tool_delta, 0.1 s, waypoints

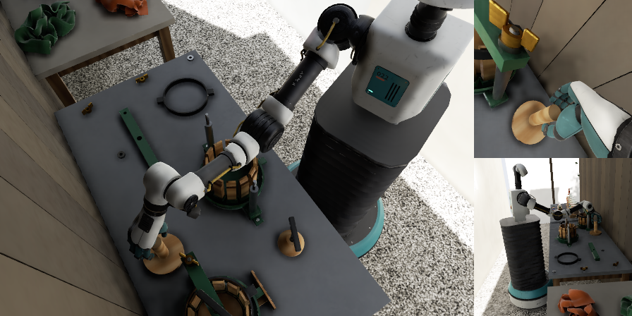R -227 976 275, 0 100 0, -52 0 -85, 49, tips 15 15 124, 21 79 125, 4 79 125, -12 80 122, -28 82 109. Base. Camera 1104, -1 87 48, 100 1 0

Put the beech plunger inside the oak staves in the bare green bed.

R500500500500501500494t500505500i500495500m500495500r500495500l500496500 B500499500
